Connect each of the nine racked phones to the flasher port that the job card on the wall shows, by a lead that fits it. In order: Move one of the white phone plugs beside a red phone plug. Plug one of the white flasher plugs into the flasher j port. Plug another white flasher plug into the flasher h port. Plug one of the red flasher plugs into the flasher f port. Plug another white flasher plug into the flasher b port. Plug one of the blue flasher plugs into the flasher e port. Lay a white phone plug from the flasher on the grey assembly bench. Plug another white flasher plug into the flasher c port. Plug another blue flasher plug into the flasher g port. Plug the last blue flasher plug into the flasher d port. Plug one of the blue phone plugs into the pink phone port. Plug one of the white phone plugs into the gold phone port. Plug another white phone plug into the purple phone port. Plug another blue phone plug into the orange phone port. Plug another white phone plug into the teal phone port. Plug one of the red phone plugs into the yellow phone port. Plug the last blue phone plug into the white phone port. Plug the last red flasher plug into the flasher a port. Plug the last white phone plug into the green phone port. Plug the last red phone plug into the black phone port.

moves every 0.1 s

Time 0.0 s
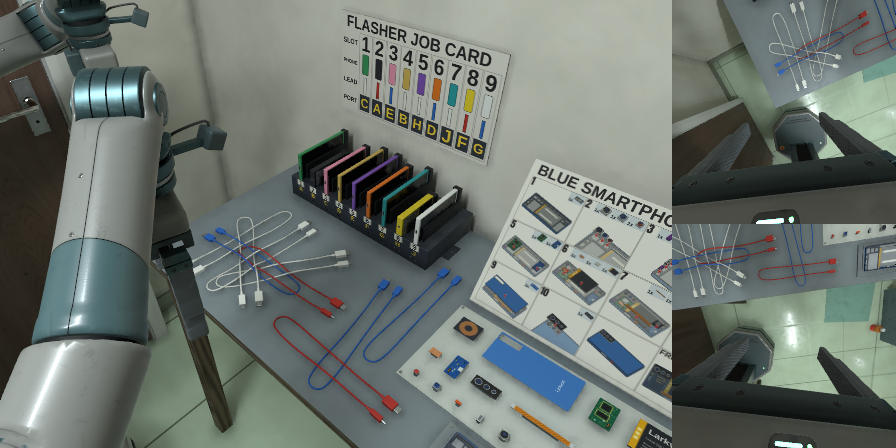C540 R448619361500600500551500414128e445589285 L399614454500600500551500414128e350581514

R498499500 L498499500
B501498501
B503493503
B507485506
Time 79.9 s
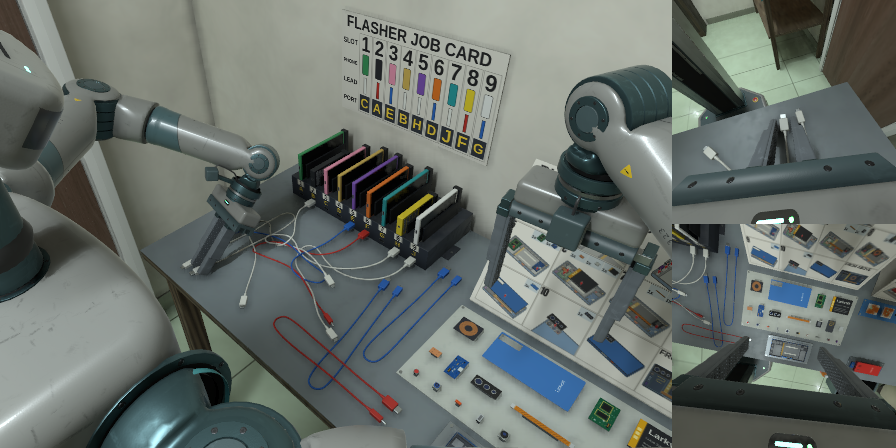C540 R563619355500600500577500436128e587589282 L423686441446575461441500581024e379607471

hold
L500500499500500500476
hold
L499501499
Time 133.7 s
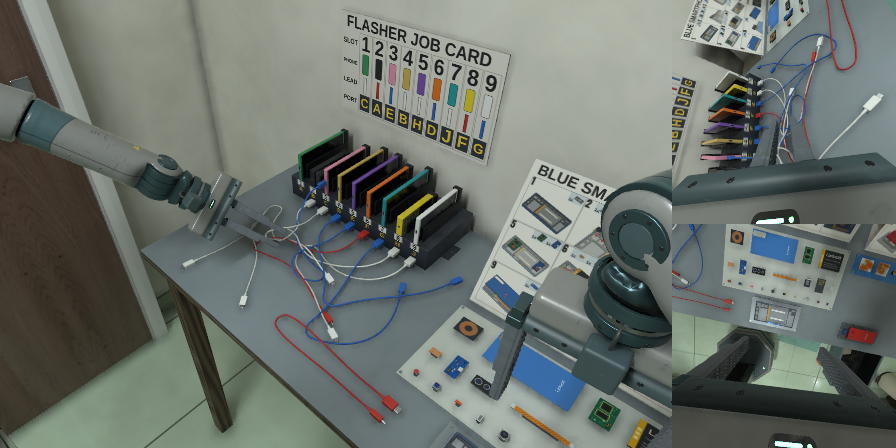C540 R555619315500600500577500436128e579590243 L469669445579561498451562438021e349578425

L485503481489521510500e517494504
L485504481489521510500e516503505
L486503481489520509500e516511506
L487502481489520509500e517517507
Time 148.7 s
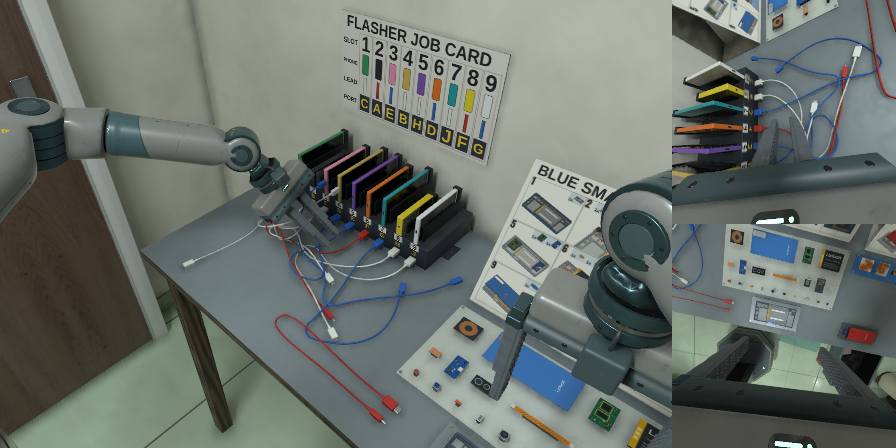C540 R555619315500600500577500436128e579590243 L495672447560580491441537428021e373598431

L498506482489518511500
L498508481490518511500
L498510480491519512500
L497512480492518513500
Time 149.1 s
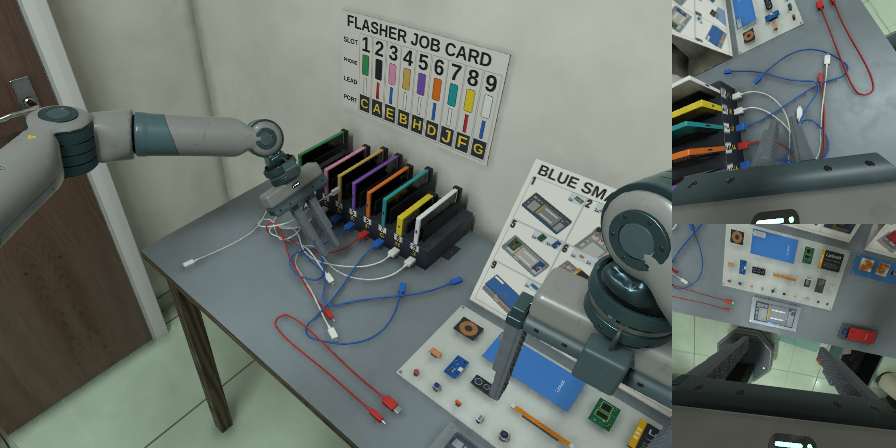C540 R555619315500600500577500436128e579590243 L495675441544584470423519440021e384602431

L497513480493518513500
L497513482494517513500e551504492
L497510485495515511500
L498507489496511509500
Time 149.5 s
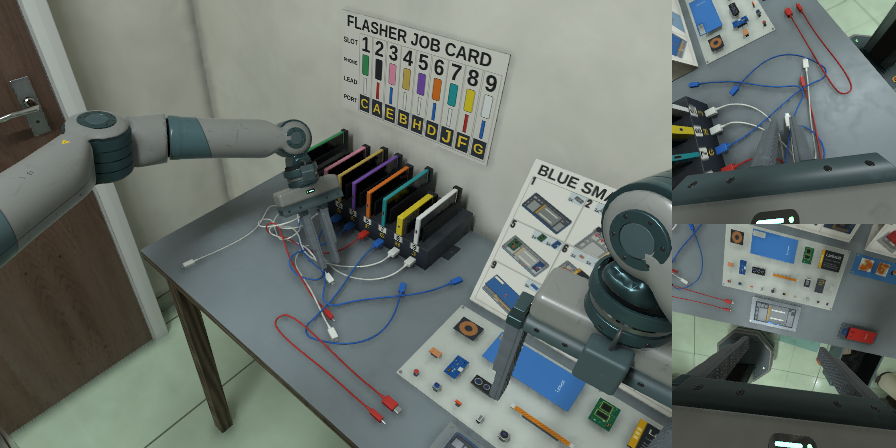C540 R555619315500600500577500436128e579590243 L494680436525587457411504455021e399603429

L498504493498507506500
hold
hold
L498500499
hold
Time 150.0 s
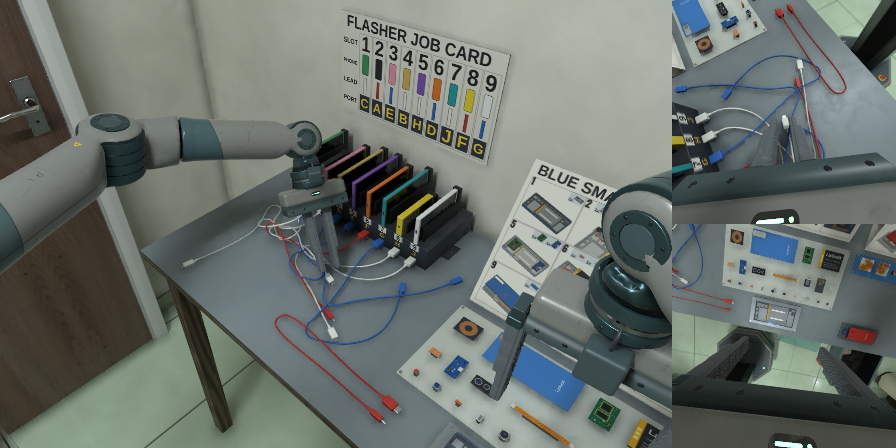C540 R555619315500600500577500436128e579590243 L494681434520587455409499459021e405604428

L499499499
hold
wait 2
L501500497501498499500
L502501494503497499500
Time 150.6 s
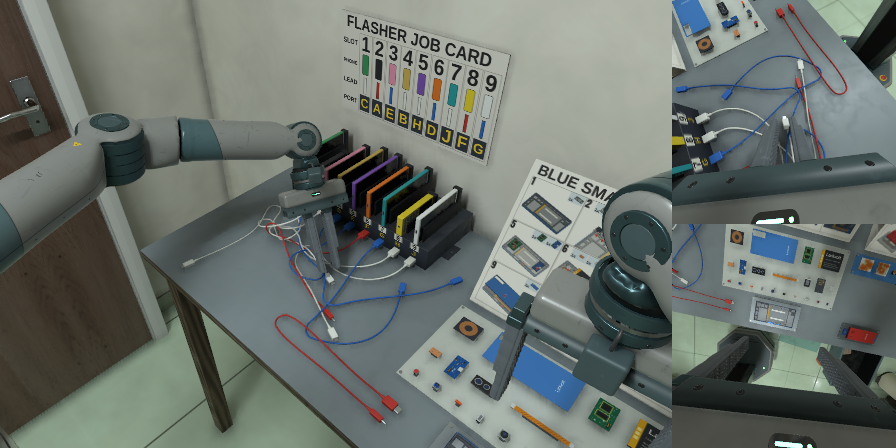C540 R555619315500600500577500436128e579590242 L494681434520587455409500458021e405604428

L505503488507494498500
L508505483509492497500
L509507481509491496500
L507508484508492497500
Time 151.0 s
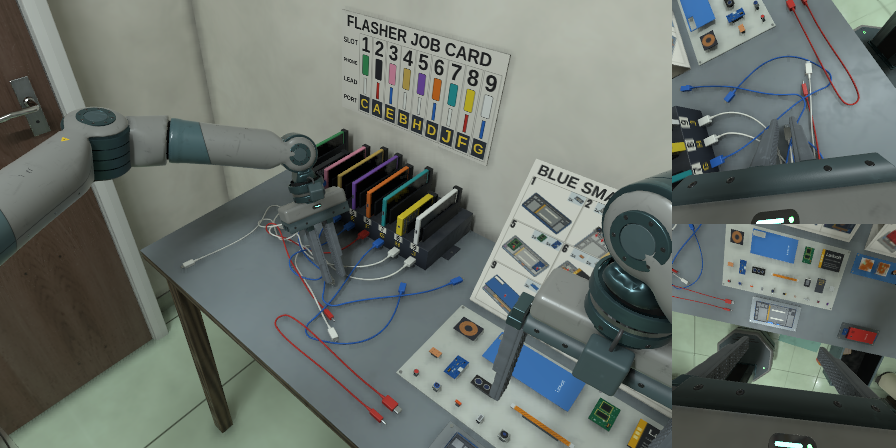C540 R555619315500600500577500436128e579590243 L497683429526590465413506451021e399602429

L503509491505494498500
L499508500503497499500
L494506507e498501500
L491503510
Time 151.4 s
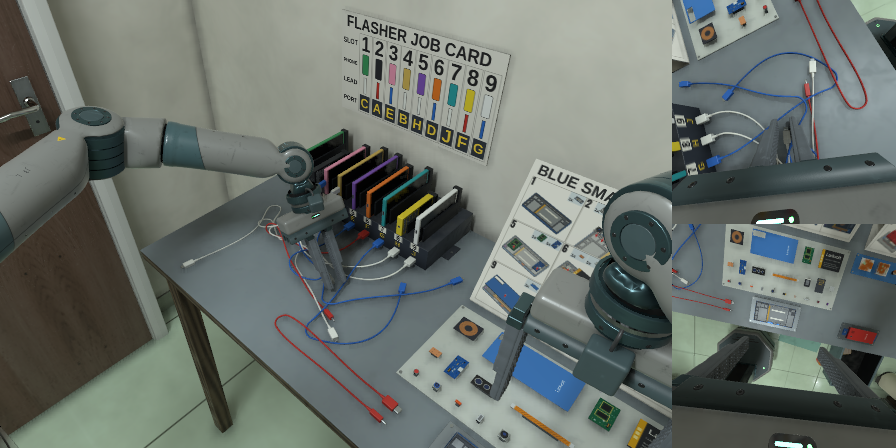C540 R555619315500600500577500436128e579590243 L497686428529591471415510448021e397602430

L490500512
L490499512
L492499510
L494500507
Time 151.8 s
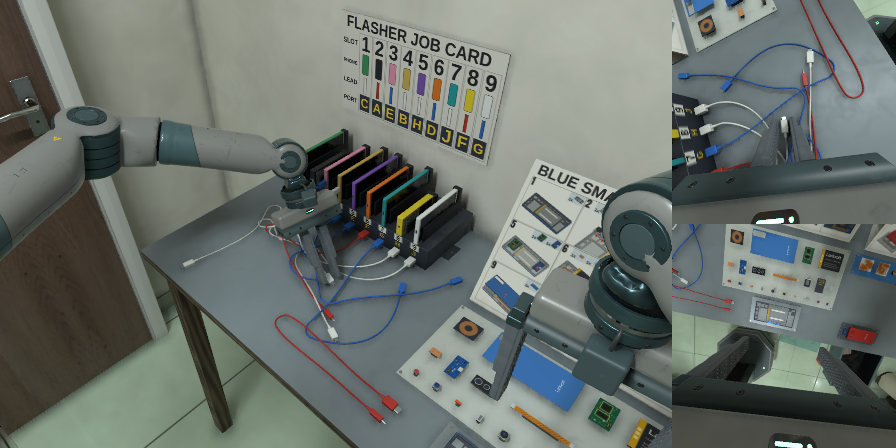C540 R555619315500600500577500436128e579590243 L494686433529591471415510448021e395602430

hold
hold
hold
L499499499500500500479
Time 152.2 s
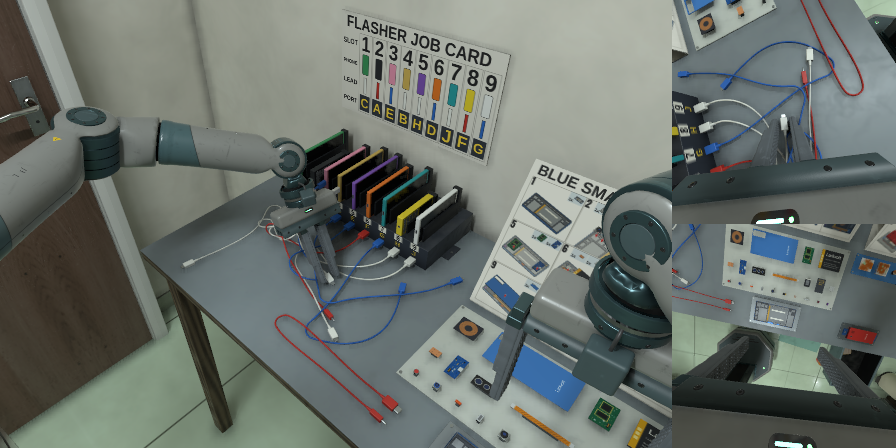C540 R555619315500600500577500436128e579590243 L494686433529591471415510448016e395602430

hold
hold
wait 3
L500492500502496497500
L501487502503493495500
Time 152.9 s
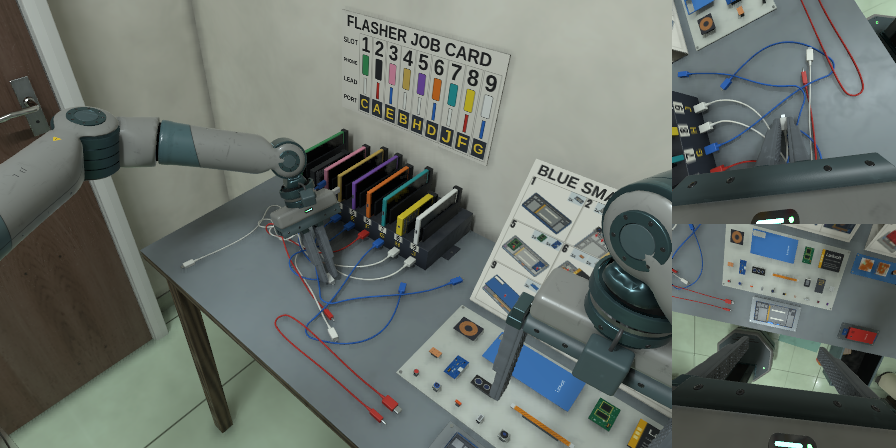C540 R555619315500600500577500436128e579590243 L494686433529591471415510447012e394602430

L503486505506488492500
L506490507508485490500
L509493508510482489500e479489502
L510495508511482488500e484487502
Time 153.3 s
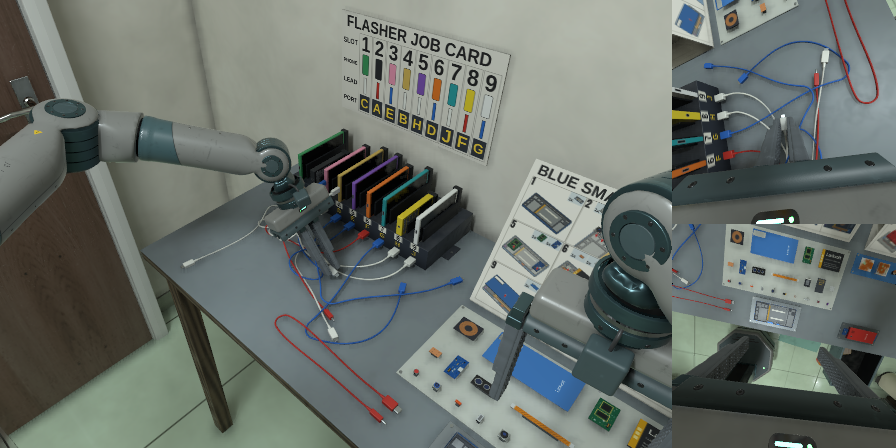C540 R555619315500600500577500436128e579590243 L495683435540590483425521437012e386598431

L510495508511482488500e488488501
L510494508510482488500
L509493508511482489500
L508493508511482490500
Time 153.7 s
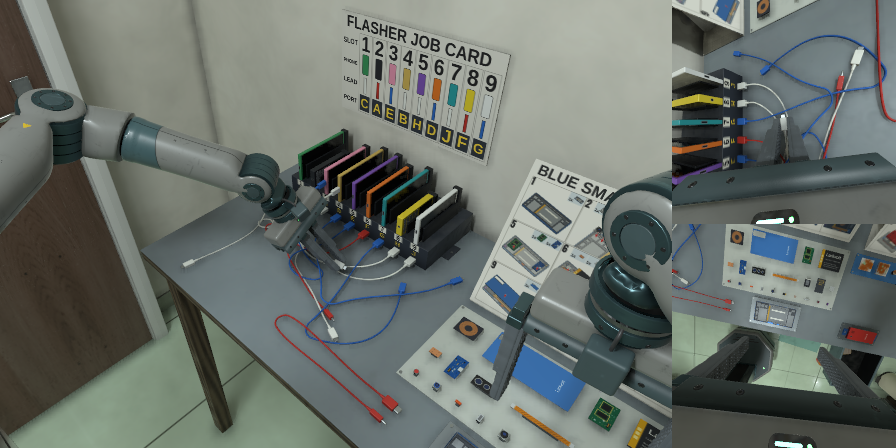C540 R555619315500600500577500436128e579590243 L499681439554584507446541426012e382595431

L506493509513482492500
L505492511514482493500
L504491512516482494500
L503489514516481495500
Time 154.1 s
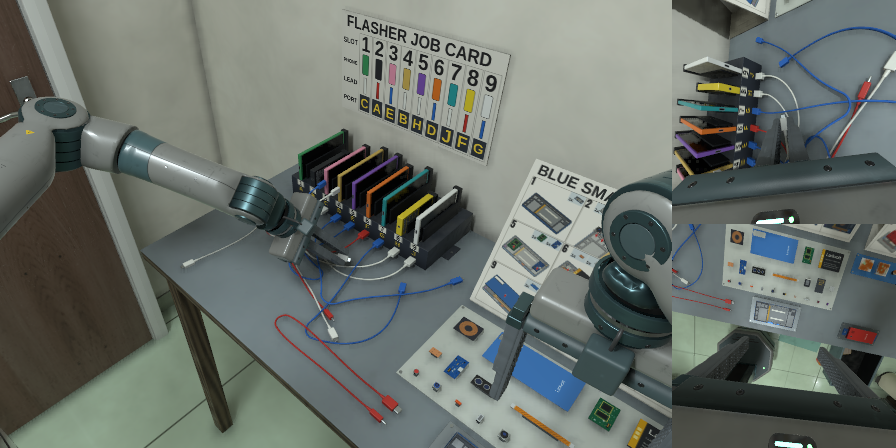C540 R555619315500600500577500436128e579590243 L501680441557577528463554424012e383599431

L502489514516481496500
L502489513516481496500
L502489513517482496500
L502490512517482496500
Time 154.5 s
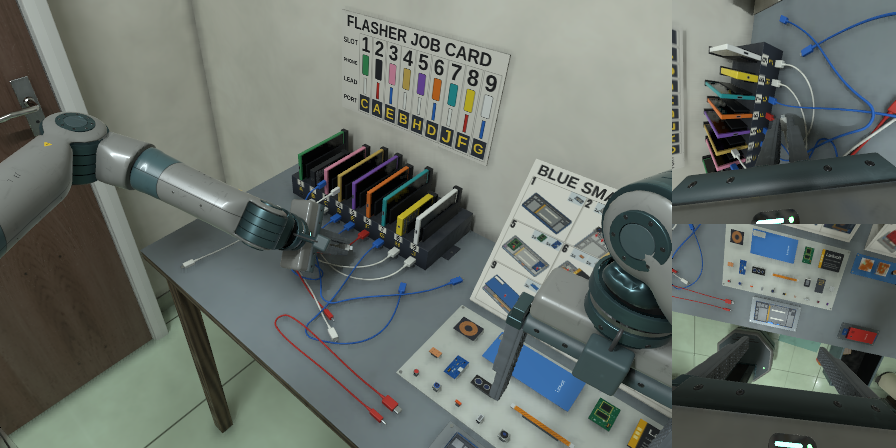C540 R555619315500600500577500436128e579590243 L502676447551566556484571431012e389605431

L501490513517482497500
L501491512516481497500
L501490512516481497500
L501491512516482497500e543514487
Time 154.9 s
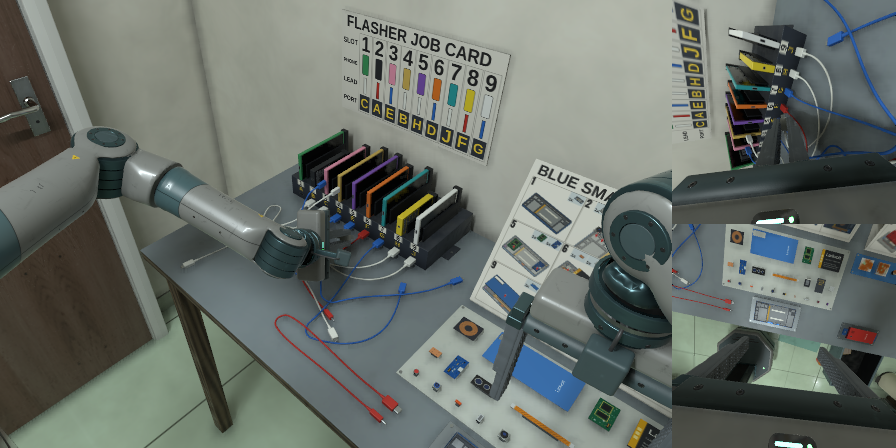C540 R555619315500600500577500436128e579590243 L503673451538552576500583444012e401611428

L500491513517482499500
L498491513516482501500
L496491512516482503500
L495490511515482505500
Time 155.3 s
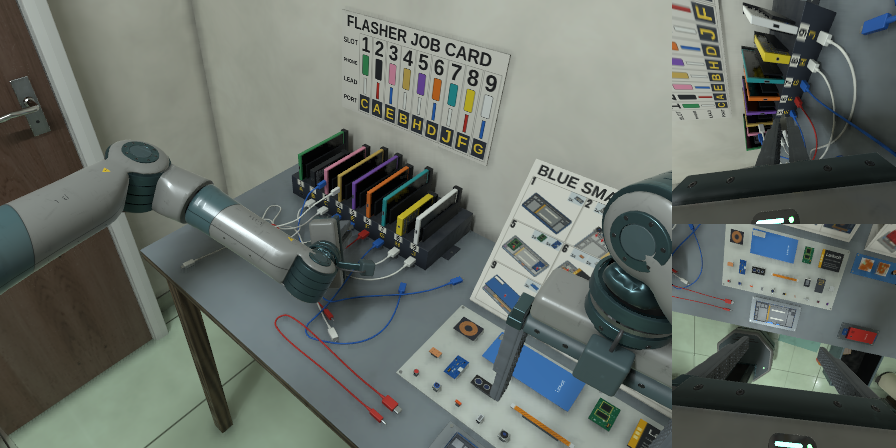C540 R555620315500600500577500436128e579590243 L503671455523538590510591459012e415615424

L495491511515482507500
L494491511514481508500
L494491512514481508500
L494490512514482507500
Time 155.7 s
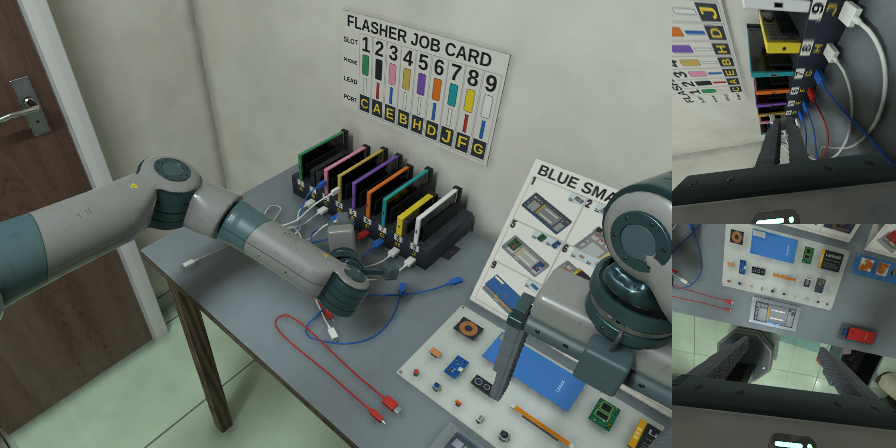C540 R555620315500600500577500436128e579590243 L501668460498521598508598480012e428619417

L493491512514482508500
L494492512514483508500
L496494514511486506500
L500495517508490504500
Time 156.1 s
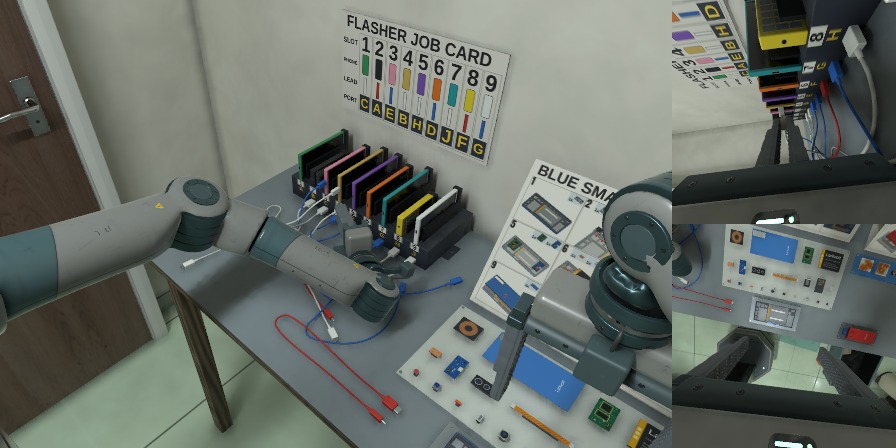C540 R555620315500600500577500436128e579590243 L500665464477504597502600497012e440624408

L504498516
L506499513502498501500
L505500509
L503499505
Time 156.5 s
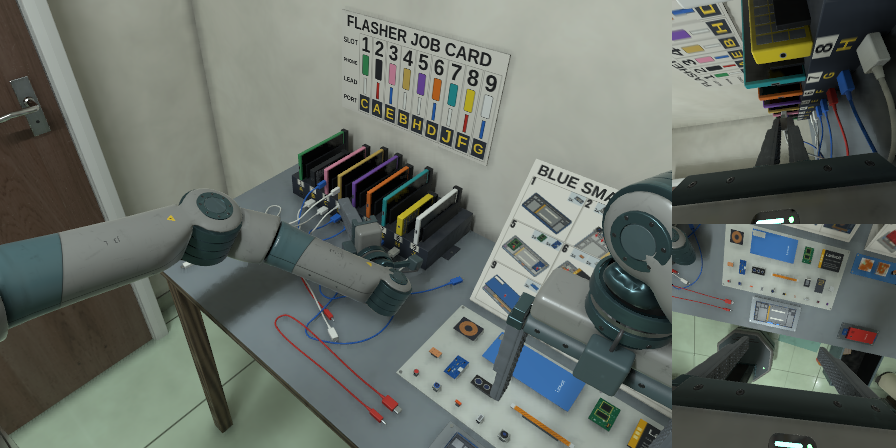C540 R555619315500600500577500436128e579590243 L502665469472500596500600500012e445626404

hold
hold
L499499500
hold
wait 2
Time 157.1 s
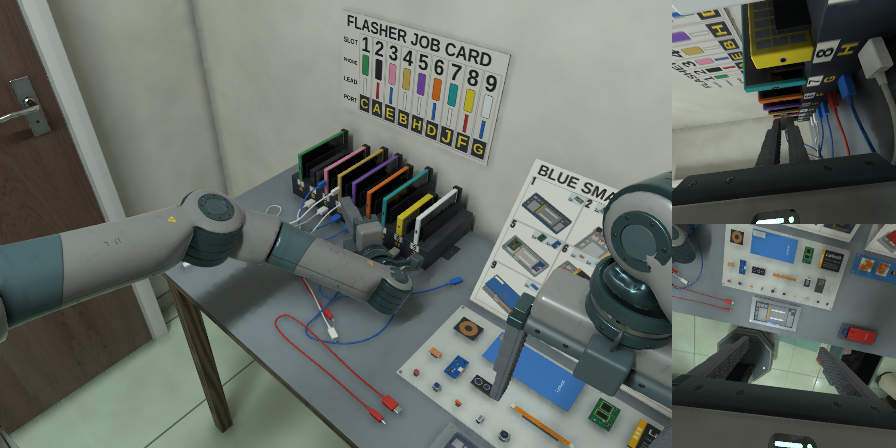C540 R555619315500600500577500436128e579590243 L502665470472499596500600500012e445626403

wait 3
L500499501499500499500
L501499502498499499500e507497495
L503499503497499498500
L505499504496499497500
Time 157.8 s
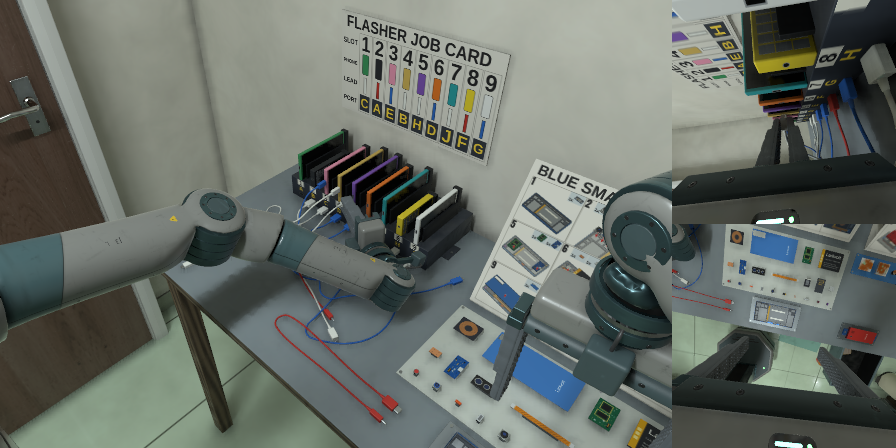C540 R555619315500600500577500436128e579590243 L503665471471502596501600498012e446625403

L506499506
L506499508498500498500
L506499508
L507499507
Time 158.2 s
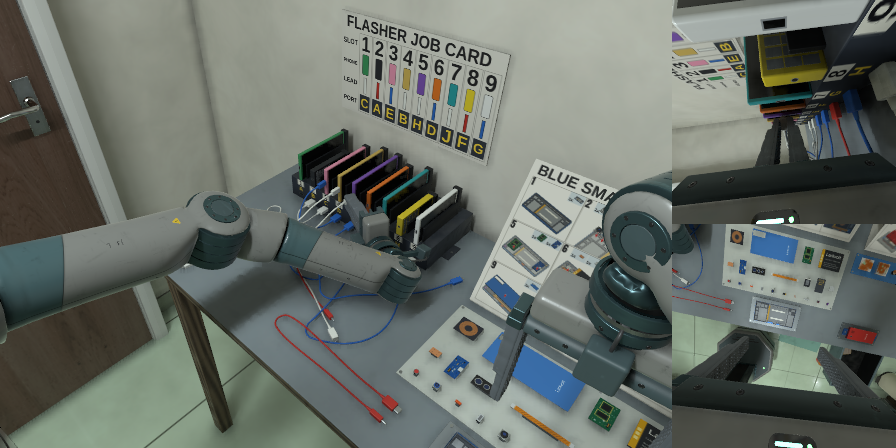C540 R555619314500600500577500436128e579590243 L505665473470505595503600496012e448625401

L506499507
L505499506
L504499505
hold
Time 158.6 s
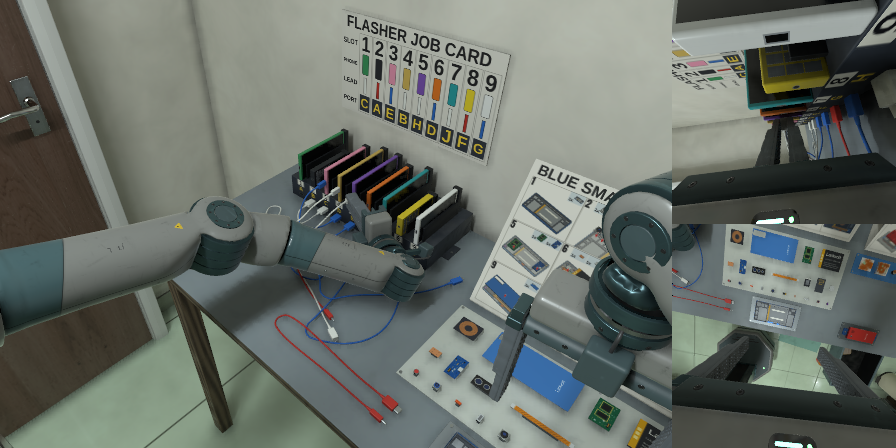C540 R555619314500600500577500436128e579590243 L506665474469505595503600496012e450626398

L502499503
L500499501
L499499499
L497499498
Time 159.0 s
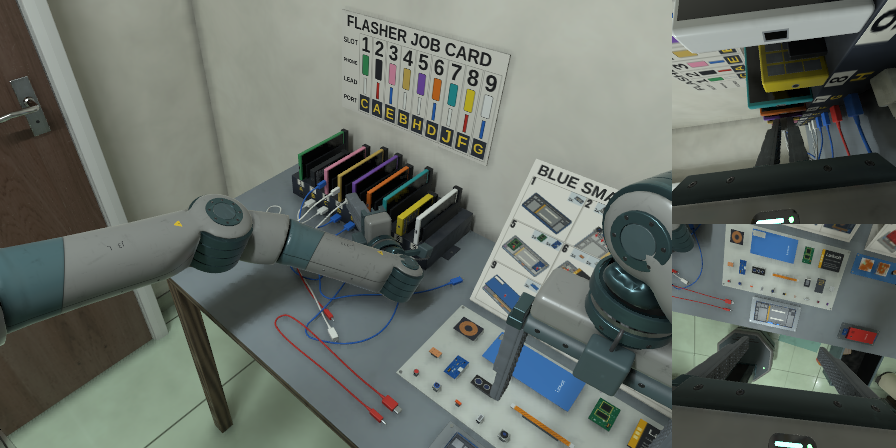C540 R555620315500600500577500436128e579590243 L506665473470505595503600496012e450625399

hold
hold
L498499498
hold
hold
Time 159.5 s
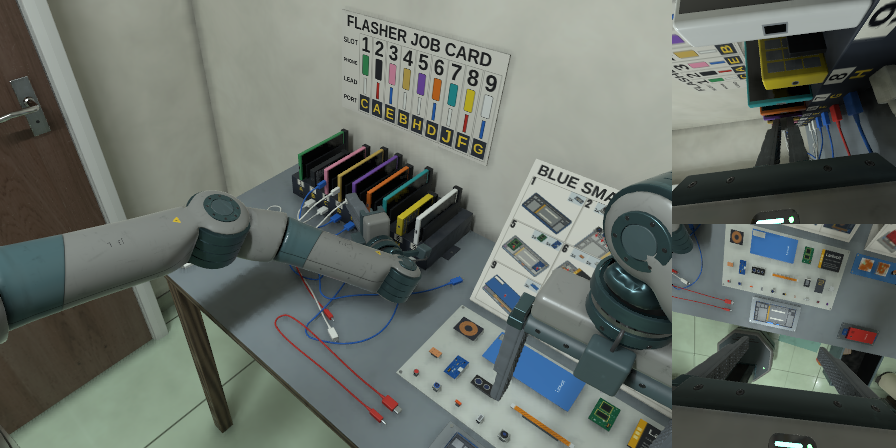C540 R555620315500600500577500436128e579590243 L506665473471505596503600496012e448625401

hold
hold
hold
L498499499500500500514
L498499499500500500509
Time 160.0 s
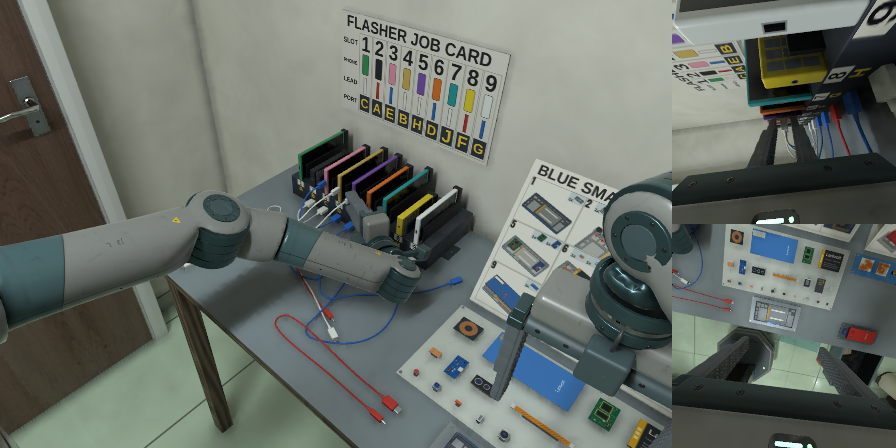C540 R555619315500600500577500436128e579590243 L506665473471505596503600496024e448625401

hold
hold
L499498496
L501497490
L505496481500502499500
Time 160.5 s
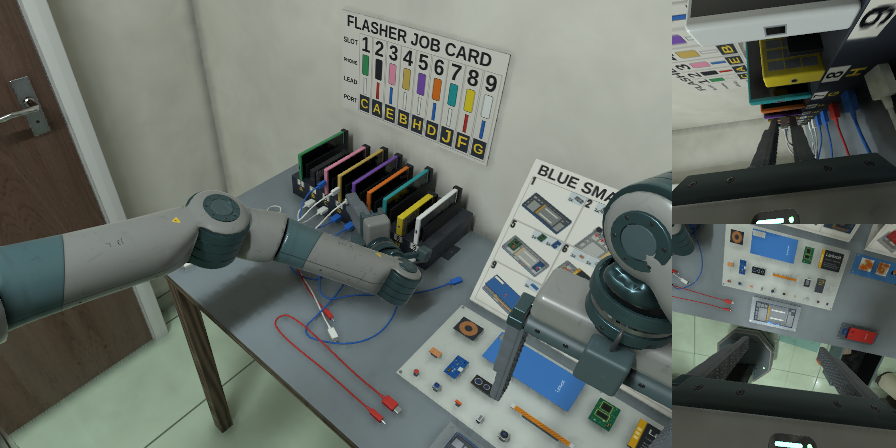C540 R555619315500600500577500436128e579590243 L506665471471505596503600496021e448625401

L509495473499503498500
L514497469496505494500
L516499471491506490500
L518501474487508487500e495489509
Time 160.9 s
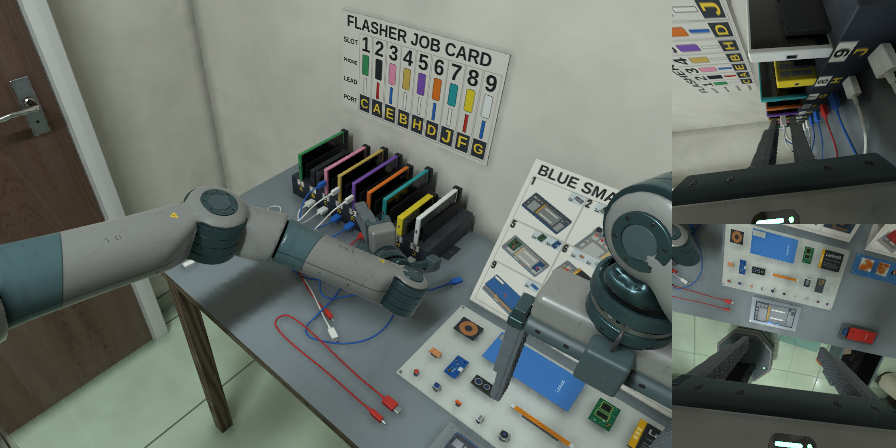C540 R555620314500600500577500436128e579590243 L511664461478513597510599489021e448623402

L519501476485508485500
L520502477484509484500
L521502477483509484500
L520503478483509484500
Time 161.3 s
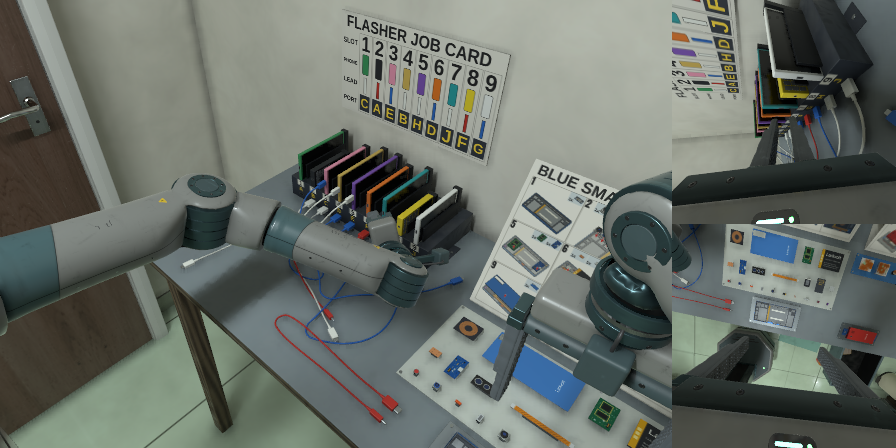C540 R555619315500600500577500436128e579590243 L519665454492533594526592469021e444620406

L520503477483509484500
L520503478483509484500
L520503477483509484500e486500510
L520502478483508484500
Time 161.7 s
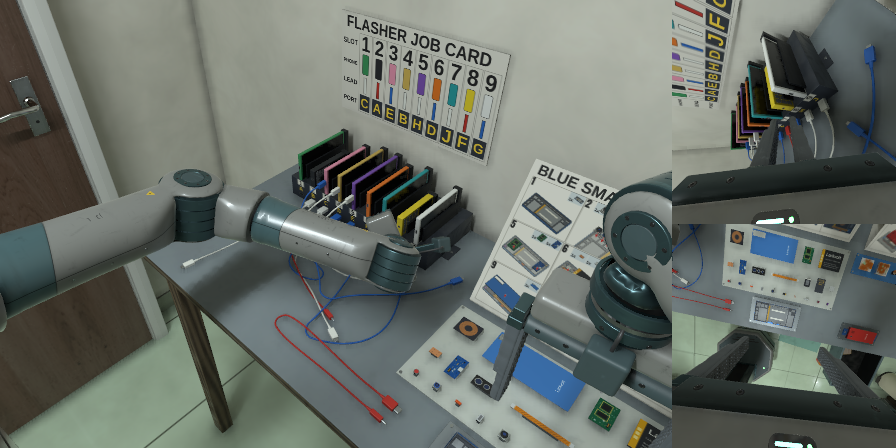C540 R555619315500600500577500436128e579590243 L526667446510551585537578449021e438620410

L520502477483508484500
L520502477482508484500
L521503477482508484500
L521503477481508485500
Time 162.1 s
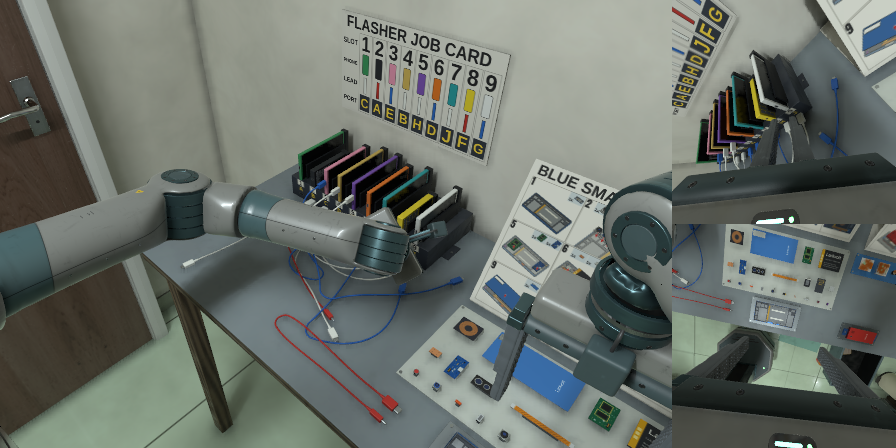C540 R555619315500600500577500436128e579590243 L533668438528564572545557431021e433621413

L521503477481508485500
L521502477481507485500e486510505
L520503477481507485500e487511504
L521502476482507485500e487512503
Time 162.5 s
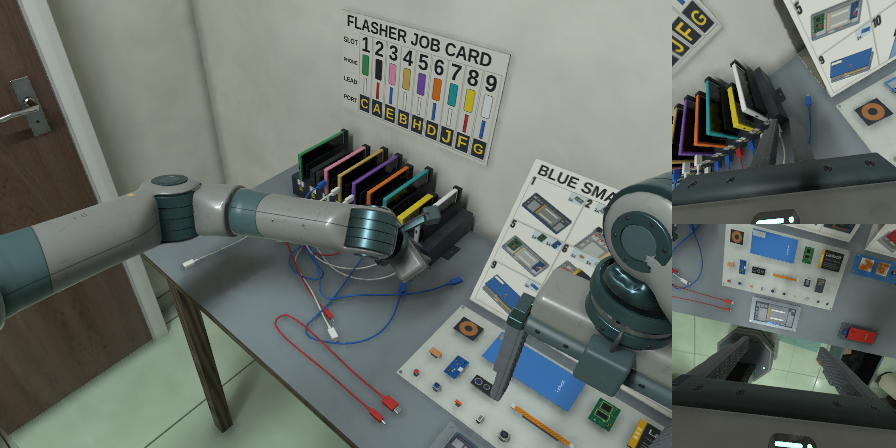C540 R555620315500600500577500436128e579590243 L541669431545572553546532418021e429625415

L521502477481508485500
L522504480482507485500
L523507485483507486500
L527513496487505489500
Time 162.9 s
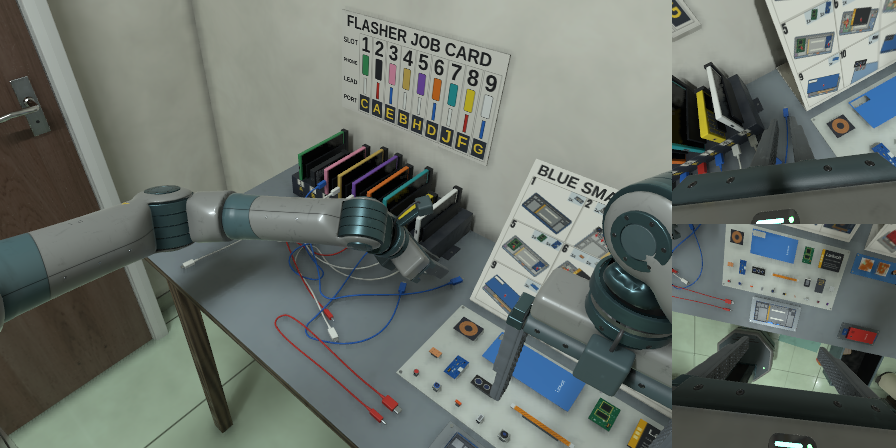C540 R555619315500600500577500436128e579590243 L549672424560572534543507410021e425630415

L531520511492504493500
L530523520496502496500
L524520521
L515513515
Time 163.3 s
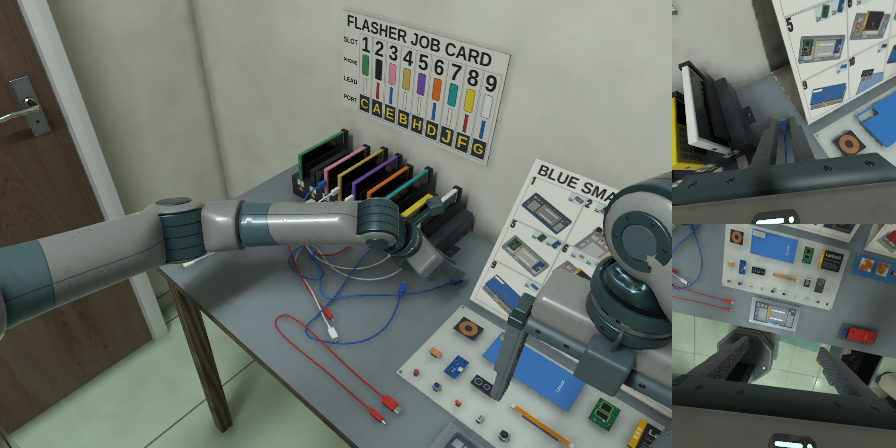C540 R555620315500600500577500436128e579590243 L559679430564571528541500409021e430633411

L507506509500500499500
hold
hold
hold
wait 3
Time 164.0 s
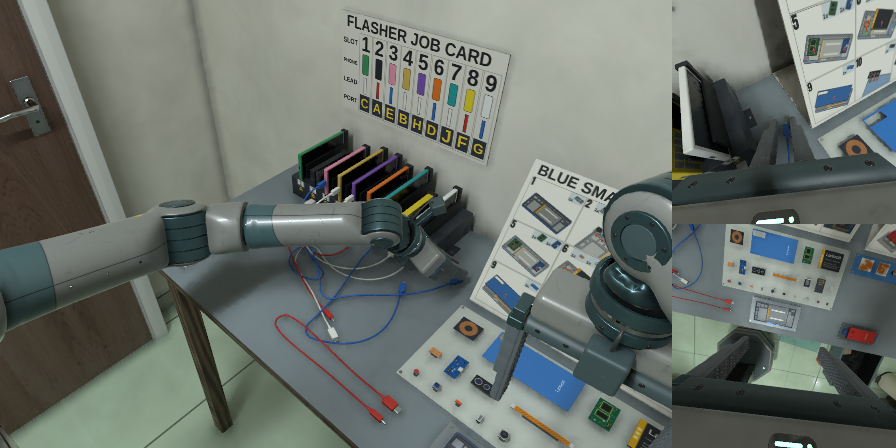C540 R555619315500600500577500436128e579590243 L560680432564571528541500409021e431634410

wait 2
L499504500
L498508499
L498513499
L498513499
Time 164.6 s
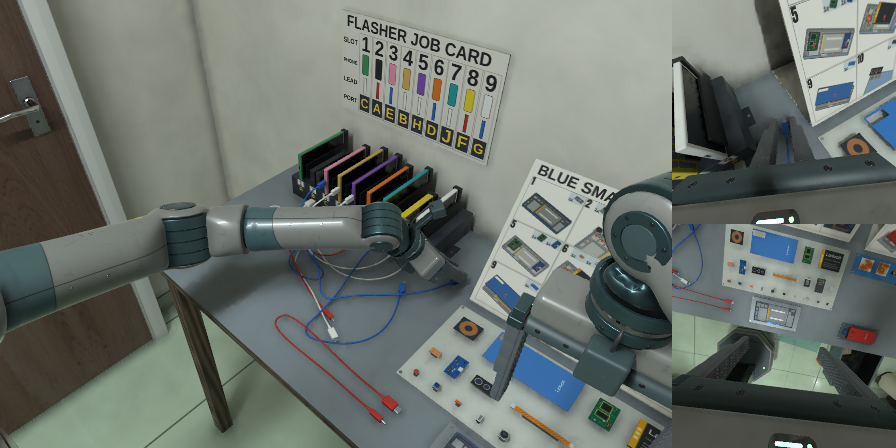C540 R555619315500600500577500436128e579590243 L560683431564571528541500409021e431635409

L499511499
L499507499
hold
hold
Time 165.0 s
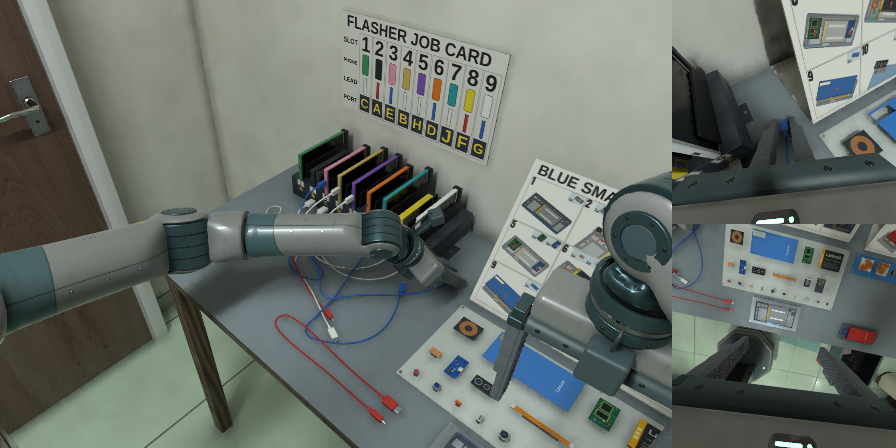C540 R555619315500600500577500436128e579590243 L560686431564571529541500409021e431637408

hold
L499499500500500500479
hold
hold
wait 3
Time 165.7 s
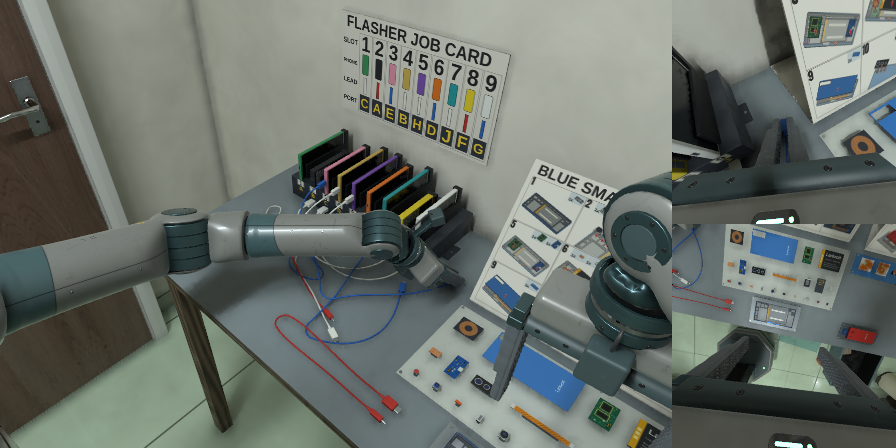C540 R555619315500600500577500436128e579590243 L560686431564571529541500409012e432637408

L495489496503499501500e499493503
L490478492506498502500
L479466484508498503500
L468462480510497505500
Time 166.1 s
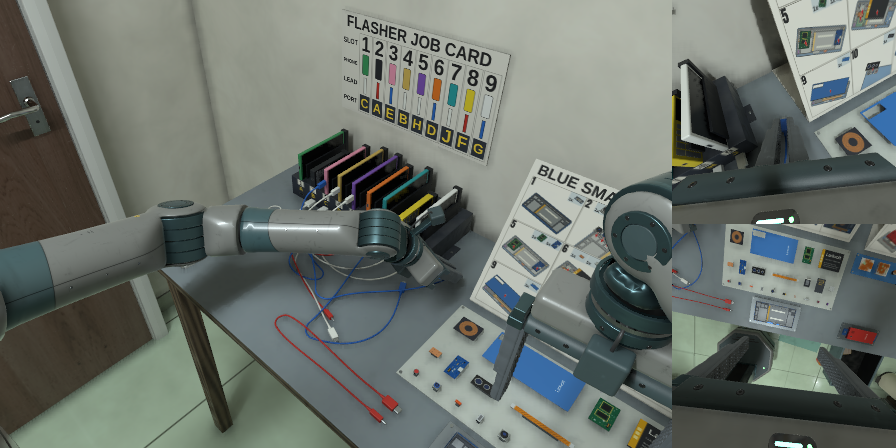C540 R555620315500600500577500436128e579590243 L557679428562570534542507410012e430634410

L461464483512496506500
L459469493515495508500
L459476506517495510500
L458483516519495511500e494482510
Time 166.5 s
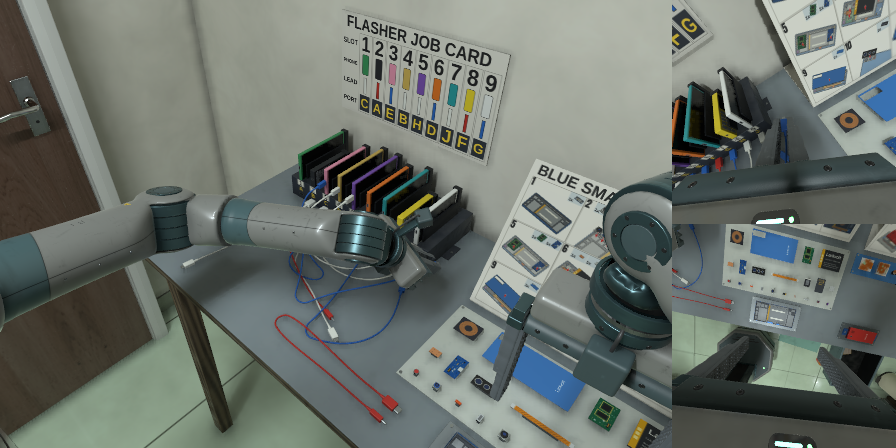C540 R555619314500600500577500436128e579590243 L543669426554568549545526415012e425630415

L458488523521494512500
L457491526521494513500
L456493527521493514500
L456493527521493514500
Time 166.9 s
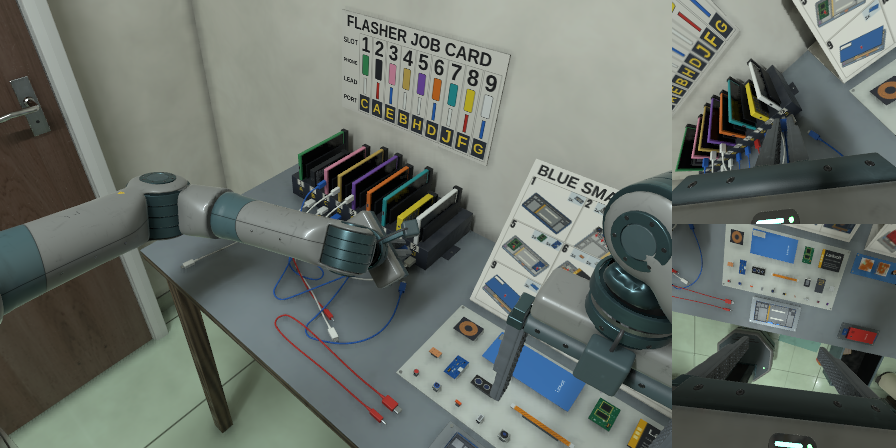C540 R555619315500600500577500436128e579590243 L529666434540561568544552427012e422625418

L456495526521493514500
L457495527521494514500e495491505
L457495527520494515500e495491505
L458495527520494515500e496492504
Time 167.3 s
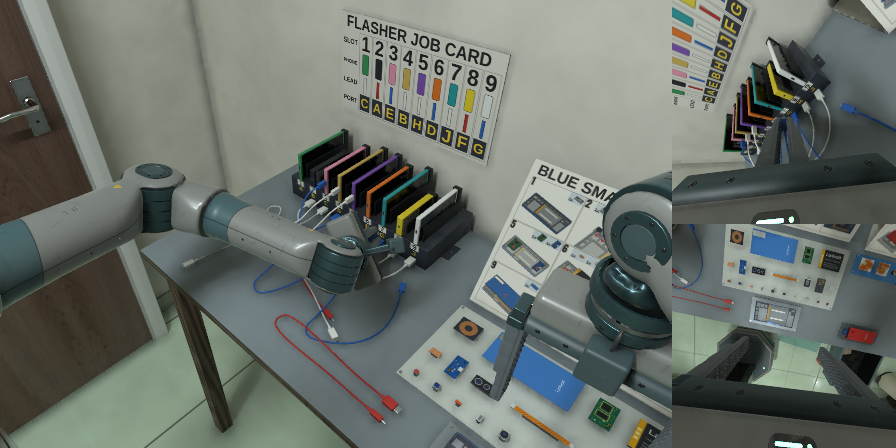C540 R555620315500600500577500436128e579590243 L517665442528550582539572443012e420623420

L462496526520493514500e498496502
L467495524520493514500e504497499
L476496522520494515500
L485497521519494515500
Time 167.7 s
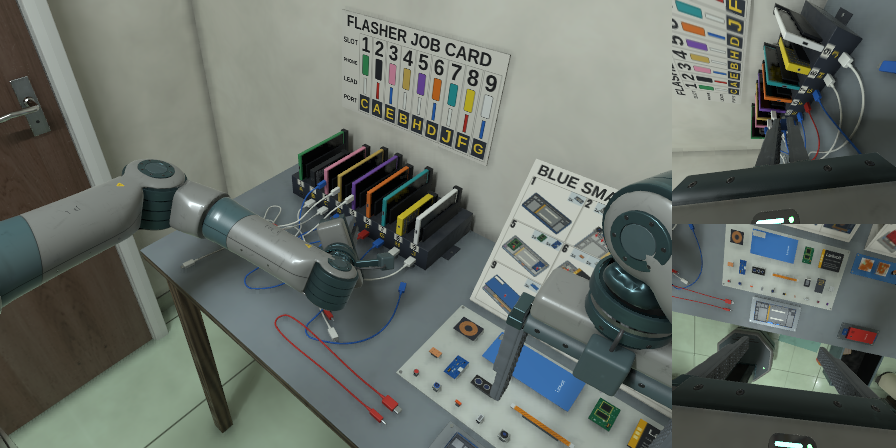C540 R555619315500600500577500436128e579590243 L505664452513530594526591467012e420621420

L495498519519494516500
L504498518518494516500
L510500517518494516500
L514501516516495515500
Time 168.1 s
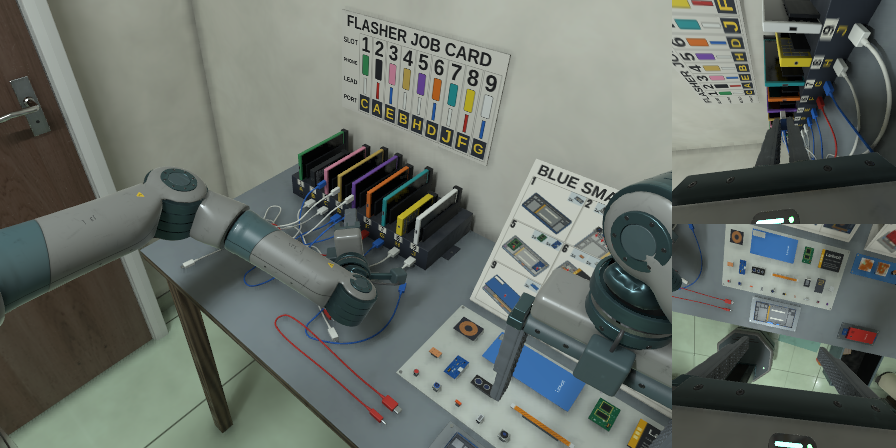C540 R555620315500600500577500436128e579590243 L506664458502511599510599489012e429622415

L513503515513496512500
L512504513509497508500
L507504509505499505500
L504502504502500502500
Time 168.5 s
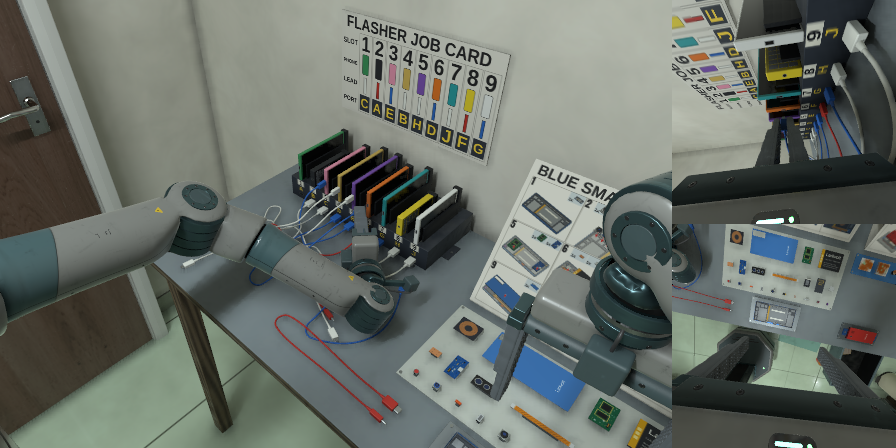C540 R555620315500600500577500436128e579590243 L510665462498500600500600500012e437626409

L501500502
Le504499498
hold
hold
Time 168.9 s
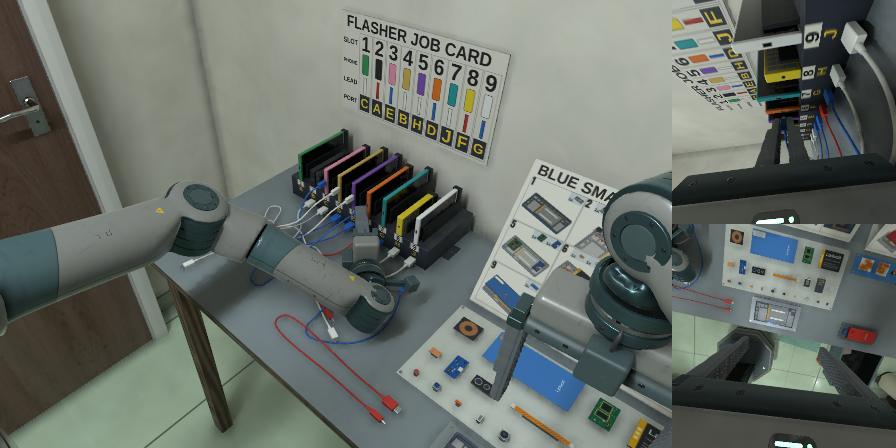C540 R555620315500600500577500436128e579590243 L511665463498500600500600500012e438625409

hold
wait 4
L499500501
L501500502
L503500503
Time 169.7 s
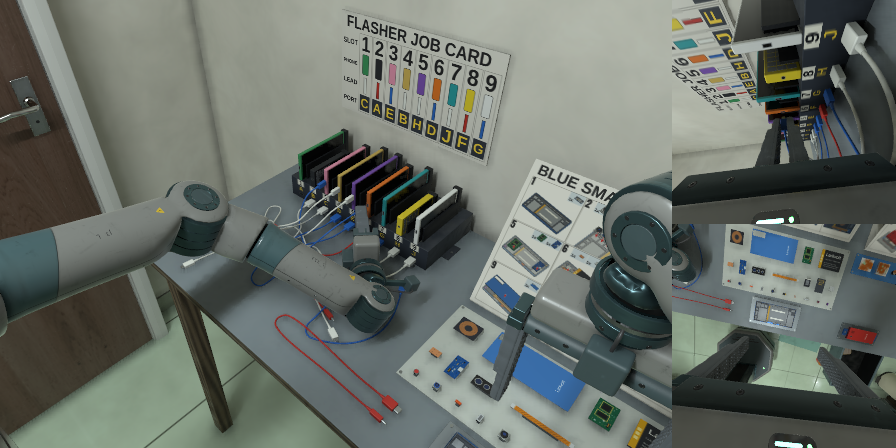C540 R555619315500600500577500436128e579590243 L511666463498500600500600500012e438625409

L505499504
L506499506
L506499507
L506499507
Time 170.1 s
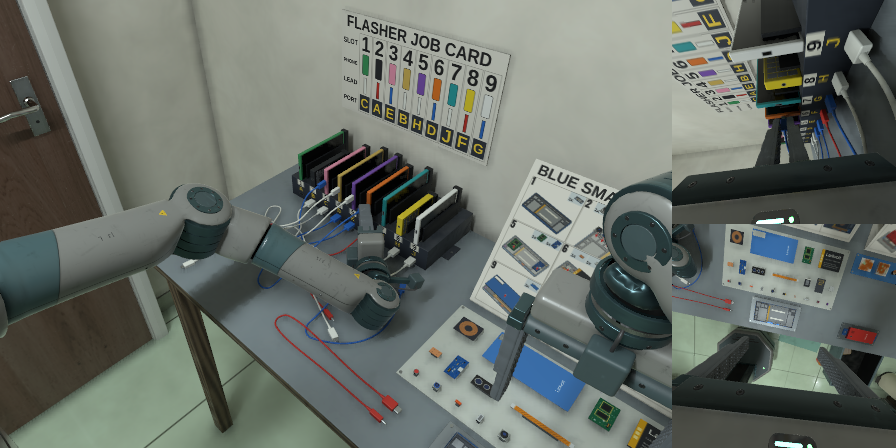C540 R555619315500600500577500436128e579590243 L513666465498500600500600500012e440626407

L506499507
L506499508
L505499507
hold
